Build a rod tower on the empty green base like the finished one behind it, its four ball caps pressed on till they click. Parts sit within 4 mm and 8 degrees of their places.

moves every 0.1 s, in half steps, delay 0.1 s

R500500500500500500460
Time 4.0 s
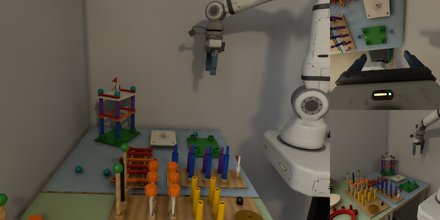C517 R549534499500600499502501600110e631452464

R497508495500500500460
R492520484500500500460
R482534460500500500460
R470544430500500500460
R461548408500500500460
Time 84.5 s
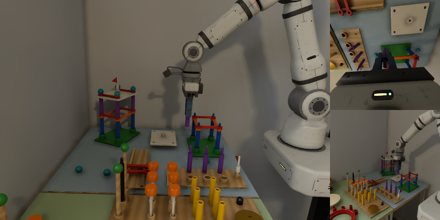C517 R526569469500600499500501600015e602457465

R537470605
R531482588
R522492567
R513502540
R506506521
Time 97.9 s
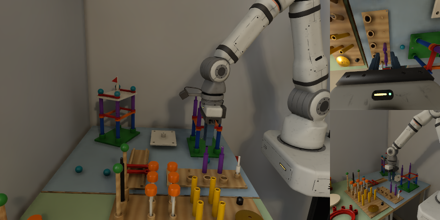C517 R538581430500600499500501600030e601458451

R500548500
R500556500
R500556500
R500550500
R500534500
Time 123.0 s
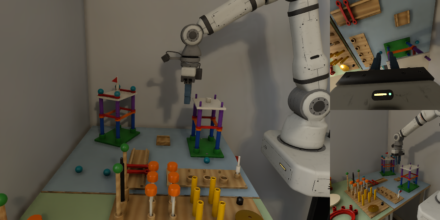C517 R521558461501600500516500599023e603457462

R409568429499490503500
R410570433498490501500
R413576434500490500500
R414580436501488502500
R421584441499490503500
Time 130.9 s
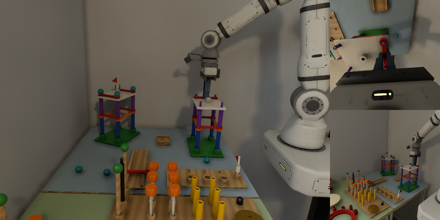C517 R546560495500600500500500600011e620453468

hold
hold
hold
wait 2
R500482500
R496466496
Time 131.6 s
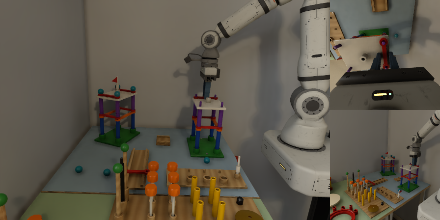C517 R546560495500600500500500600023e620453468

R472460467
R443470435
R421494414
R417516410
R418532407
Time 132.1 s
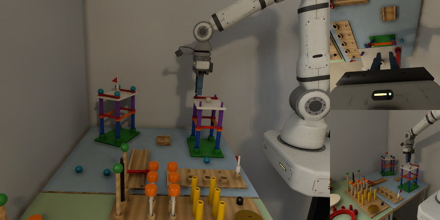C517 R534554482500600500500500600023e617453466

R418540407
R418546409
R419550411
R419554411
R420556412
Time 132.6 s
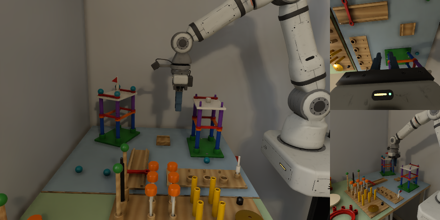C517 R513564458500600500500500600023e596459462

R423560413
R424562415
R425566417
R426568419
R430572423
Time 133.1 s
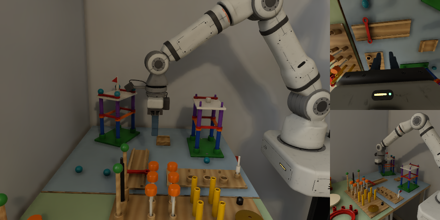C517 R493580437500600500500500600023e574472452

R438572430
R452566448
R467556465
R483538484
R494524492
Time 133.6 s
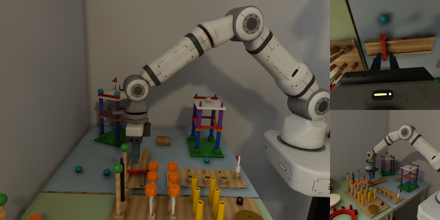C517 R481596423500600500500500600023e558489443

hold
hold
hold
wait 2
R499512503
R499522503
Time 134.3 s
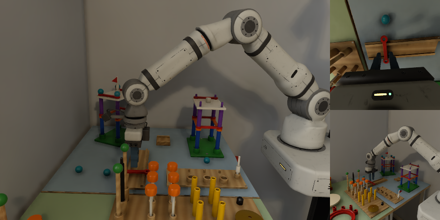C517 R480598422500600500500500600023e557491442

R500532500
R500530500
R500524500
R500514500
R500506500
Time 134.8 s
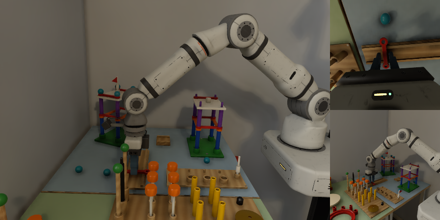C517 R480605422500600500500500600023e555494442

hold
R500500500500500500477
hold
hold
hold
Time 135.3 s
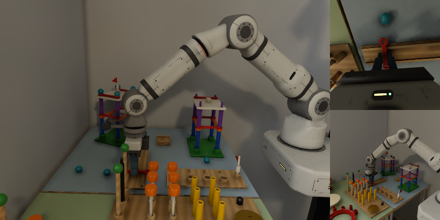C517 R480605422500600500500500600012e554495442

hold
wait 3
R500484500
R503468501
R513442509
R530426519
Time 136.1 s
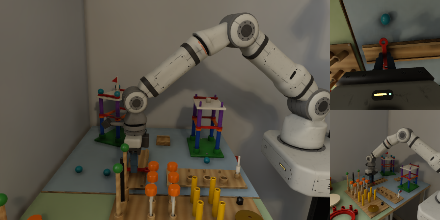C517 R480602422500600500500500600011e555493442

R550410533
R567406545
R580408552
R586412555
R590418558
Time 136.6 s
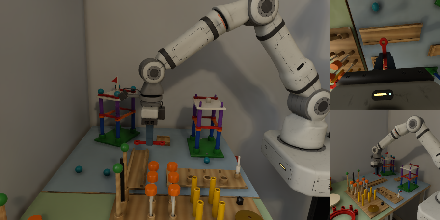C517 R494581431499600499500501600011e571475449

R590424560
R593428561
R597432563
R599436564
R600440566
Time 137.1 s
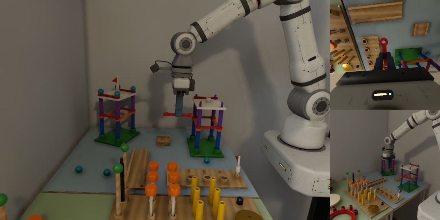C517 R517562446499600499500501600011e598458458

R600450566
R597462563502498499500
R581482554
R561502541
R534514523
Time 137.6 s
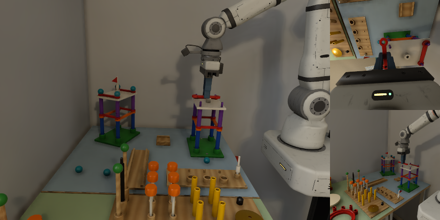C517 R542551462499600499499500600011e625452463

R514516511
R504510503
hold
hold
hold
hold
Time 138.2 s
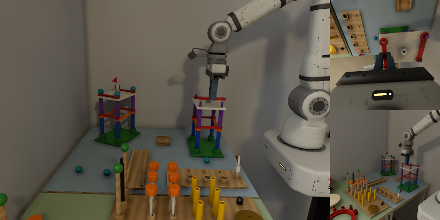C517 R546553465500600500499500600011e628452463

R500502500
R500506500
R500510500
R501512502
R503510501
R502510499
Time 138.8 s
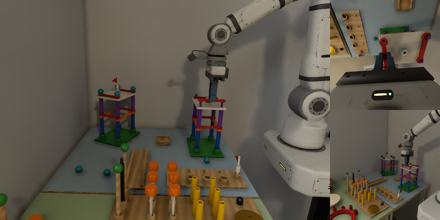C517 R546555465500600500499500600011e627452463

R500510500500502500500
R500510500
R500510500
R500510500
R500510500
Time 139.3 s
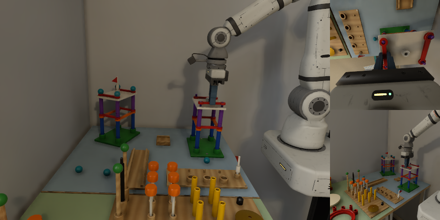C517 R546558465500600500500500600011e626452463

R500510500
R500508500
R500506500
hold
hold
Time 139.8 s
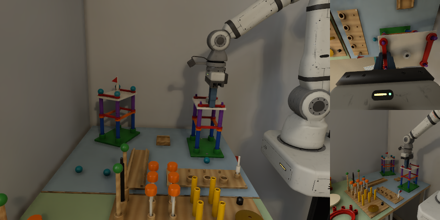C517 R546560465500600500500500600011e625452463

R500500500500500500512
hold
hold
hold
hold
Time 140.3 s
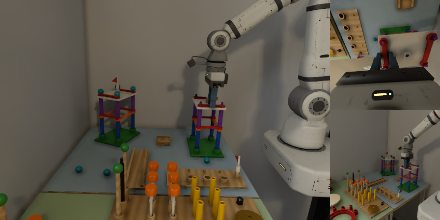C517 R546560465500600500500500600023e625452463

hold
R500484500
R501470497500504500514
R500470482503526505500
R497480468506550513500
R496490462508562516500
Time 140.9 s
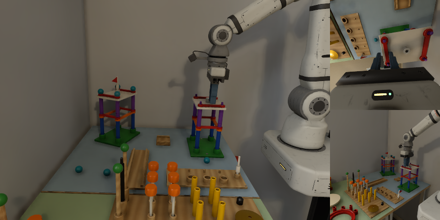C517 R546556463497600501512499599027e628452463

R495496464508562516500
R496504466507562514500
R496510466507562514500
R499516467508562516500
R498526470508560516500
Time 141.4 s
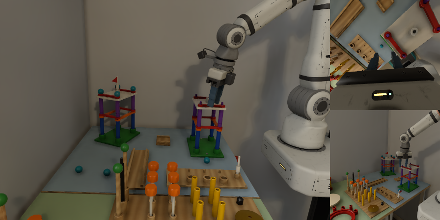C517 R545556454488598514563497578037e631452462

R499550471506554513500
R498576474504544509500
R498600483501526506500
R501616493
R502618499
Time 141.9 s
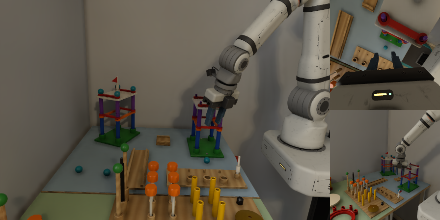C517 R545574448486596523587500550037e618453457

R500612500
R500590500
R503568501
R502542499
R500524500
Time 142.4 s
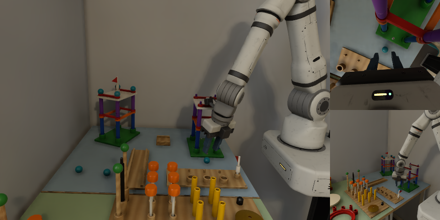C517 R545598448486596523587500550037e596460450

R500510500
hold
hold
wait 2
R498512505
R496526509
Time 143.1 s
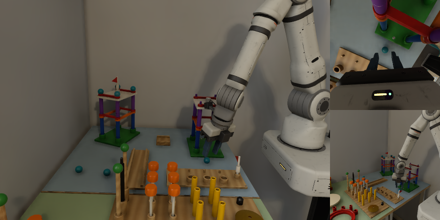C517 R545600448486596523587501550037e593461448

R495538512
R494538510
R497530508
R497518504
hold
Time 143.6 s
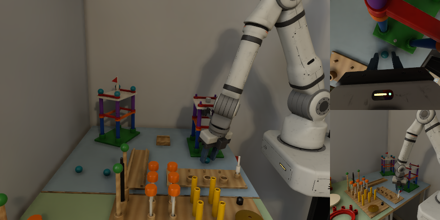C517 R544608451486596523587500550037e585466447

R498502501
hold
R500500500500500500463
hold
hold
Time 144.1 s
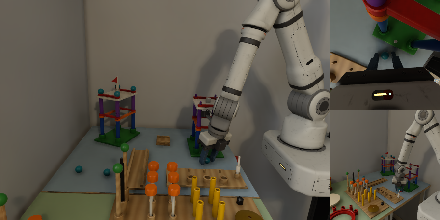C517 R543609451486596523587501550037e584466447

hold
hold
hold
hold
hold
R500486500
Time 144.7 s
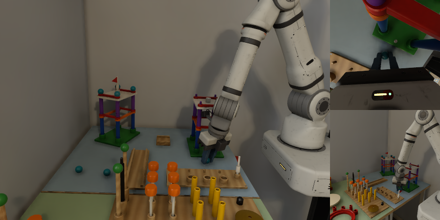C517 R543609451486596523587501550021e584466447

R500468500
R500442500
R500422500
R500398500
R500380500502500499500
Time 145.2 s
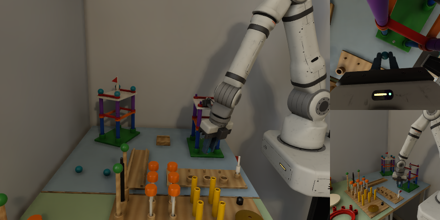C517 R544596451486596523587501550021e594461450

R501372502
R502374504502496499500
R508382512500482500500
R514394520500466500500
R520416526500450500500
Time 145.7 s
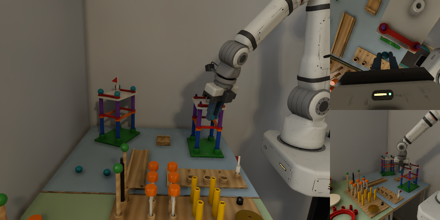C517 R545564452484596521582501557021e622452459

R520438530502440499500
R522458531502436499500
R524468530502436499500
R524478530501436502500
R524486530501436502500
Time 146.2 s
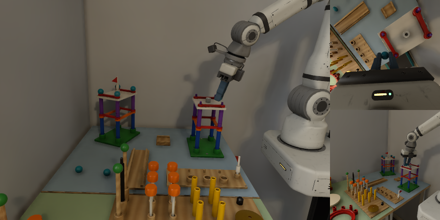C517 R551551459475596510541501591021e645452464

R523498529502440499500
R521508525502448499500
R513514516502468499500
R507514510502486499500
R502510504
